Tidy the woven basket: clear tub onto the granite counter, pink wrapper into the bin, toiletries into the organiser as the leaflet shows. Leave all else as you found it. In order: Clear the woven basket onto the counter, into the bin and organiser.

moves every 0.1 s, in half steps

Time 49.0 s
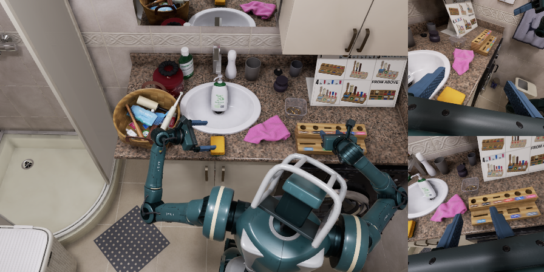C557 R619792439499562579600500501051e671811378 L503804446588538527528504404110e446834376

R500462500e500460500 L500460500e500460500
R500460500e500460500 L500460500e500460500
R500460500e500460500 L500462500e502462499
R500464500e499462498 L500464500e502462499
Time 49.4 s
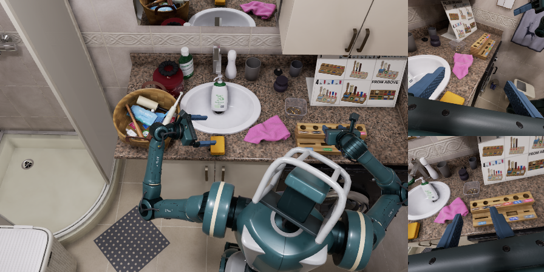C557 R619784439499562579600500501051e671802378 L503795446588538527528504404110e446825376

R500474500e501468494 L500474500e505468494
R500488500 L500488500e504482495
hold
hold
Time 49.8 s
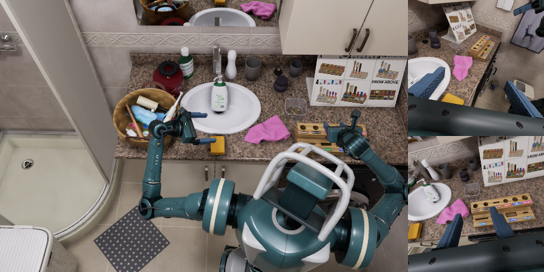C557 R619781439499562579600500501051e671798377 L503792446588538527528504404110e447821375

hold
hold
L500498500
R500498500 B502502503
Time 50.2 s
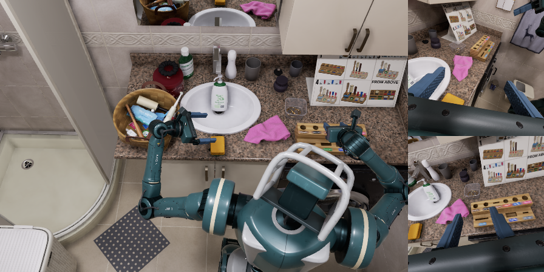C557 R619780440499562579600500501051e671798377 L503791446588538527528504404110e447821375

B504506509
B507511517
B511515524
R498500501 B514519530
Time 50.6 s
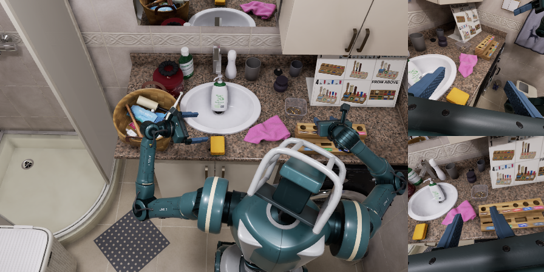C557 R609780447495561579600500507051e665798386 L493791447587538532533504406110e441821374

B517523537
B519527542
B521531547
B522534552
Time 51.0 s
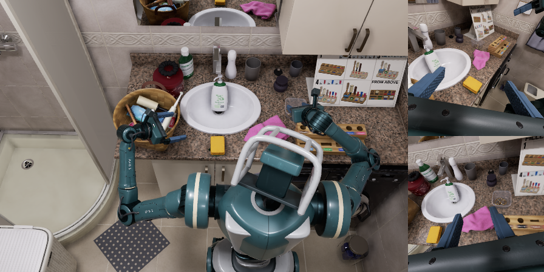C557 R583780464485562577598500520051e649798409 L468791449582538543545504411110e428821369

B523536555
B525537558
B526538559
B526539561
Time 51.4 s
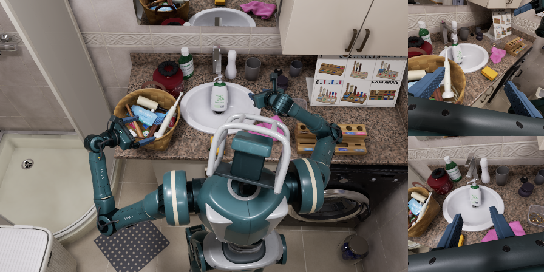C557 R546780481471562573593500537051e620798438 L435791446573538557560504420110e409821360

B525539561
B525539560
B525538558
B524536556
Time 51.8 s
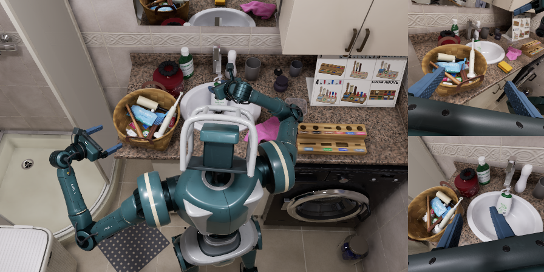C557 R505780491459562567585500553051e585798462 L402791436561538569574504432110e392821347

B523533553
B521531549
B519528544
B517525538
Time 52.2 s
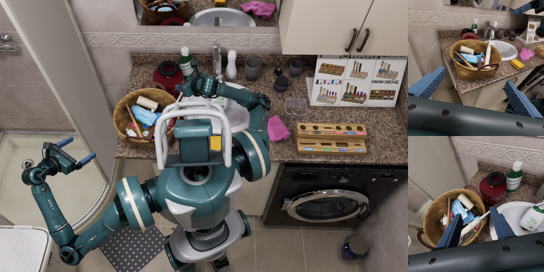C557 R471780493449562560577500564051e554798477 L378791424551538577583504444110e380821335

B515520532
B512516526
B508512519
B505507512
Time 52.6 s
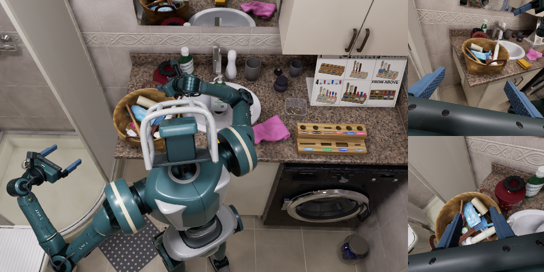C557 R455780493445562557572500570051e536798483 L366791417545538581586504450110e375821327

hold
hold
hold
hold
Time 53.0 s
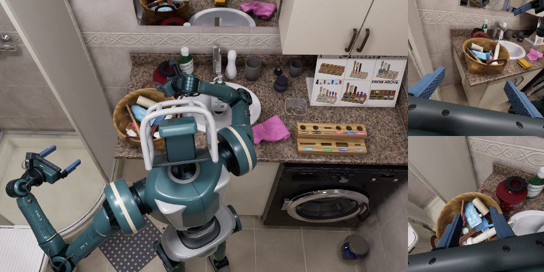C557 R455780493445562556572500570051e535798483 L366791417545538581586504450110e374821326

hold
hold
hold
R478534518496490485496e504484502
R456568533490482469500e495480507
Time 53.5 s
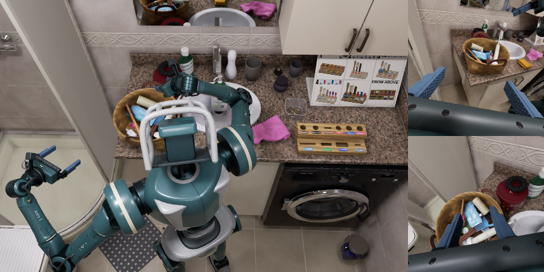C557 R452783494446564554569498572049e535797484 L366791417545538581587504450110e374821326

R451582543488480464500e475494503
R449580542488478464500e459498503
R449580540488478464500e451496502
R451580541488478464500e443494501
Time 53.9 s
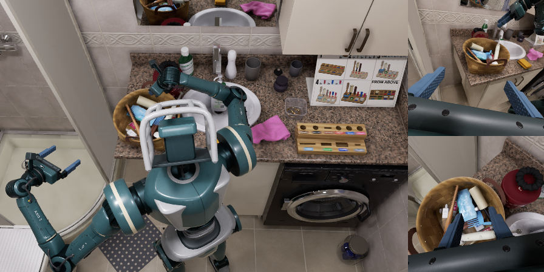C557 R442800503459582540555487582047e528795484 L366791417545538581587504450110e374821326

R451580541488478464500e436492499
R451578541490478465497
R451578541490478463500
R455572539490480467500
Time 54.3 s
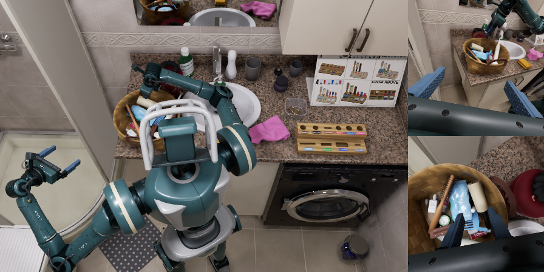C557 R431818512478594528537482591044e512792483 L366791417545538581587504450110e374821326

R471544525494488479500
hold
R500500500
hold
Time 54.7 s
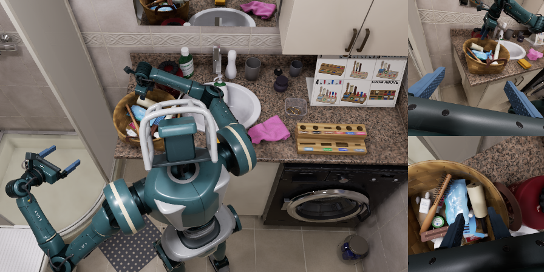C557 R428823515486596524530481593044e505790482 L366791417545538581587504450110e374821326

R498502500500498500500
hold
R500500500500500500500
hold
hold
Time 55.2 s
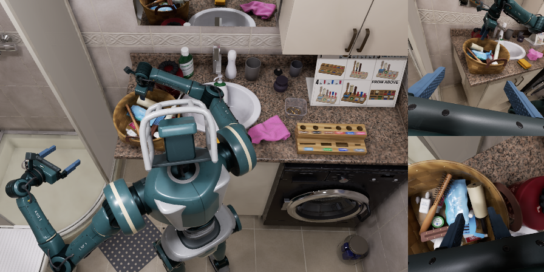C557 R428823515486596524530481593044e505791482 L366791417545538581587504450110e374821326

R507532511493500495500
R514564520485502488500
R512574520487502490500
R504564515493502495500
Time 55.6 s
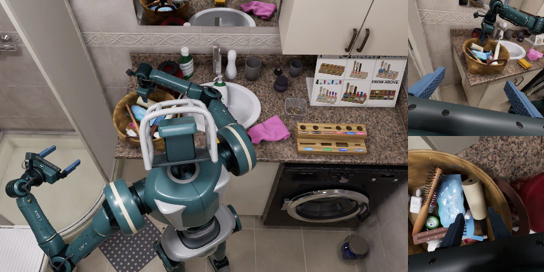C557 R430834518492598517530486594044e503793481 L366791417545538581587504450110e374821326

R499556512
R497550510
R499532506
R500512502
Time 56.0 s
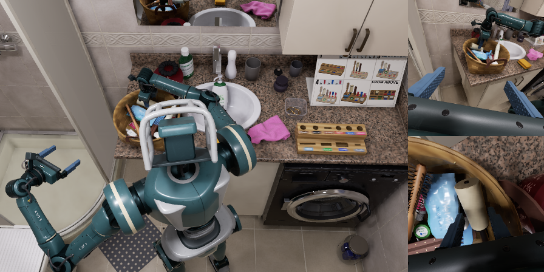C557 R430844520493598516530487594044e501796479 L366791417545538581587504450110e374821326

hold
hold
hold
R500502500
R500506502
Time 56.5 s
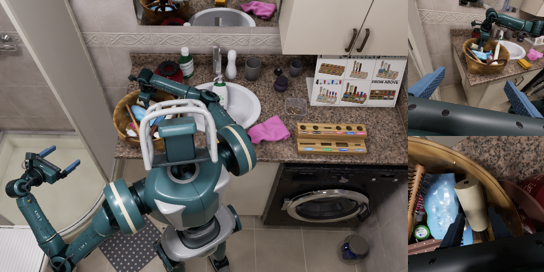C557 R430845520492598516530487594044e502796479 L366791417545538581587504450110e374821326

R498510502
R498512502500498500500
R500510500
R500510500
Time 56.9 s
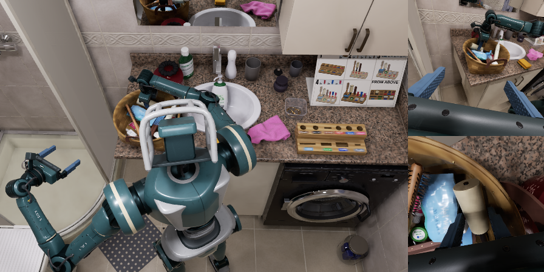C557 R429847520492598516529487595044e501797479 L366791417545538581587504450110e374821326

R500510502
R498510502
hold
hold
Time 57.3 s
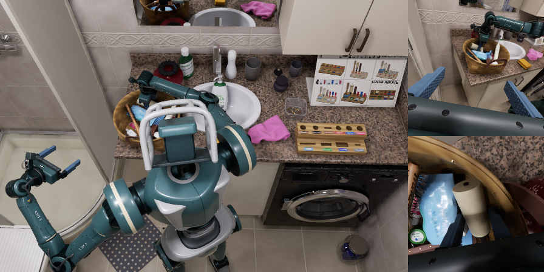C557 R429848520492598516529487595044e501797478 L366791417545538581587504450110e374821326

hold
R502500502502500500494
hold
R500500500500500500494
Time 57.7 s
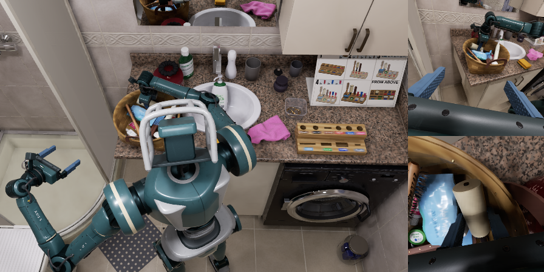C557 R429849521492598517529486595040e501797478 L366791417545538581587504450110e374821326

R500500500500500500494
hold
R500500500500500500494
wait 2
R508482497
R515462494498502500500
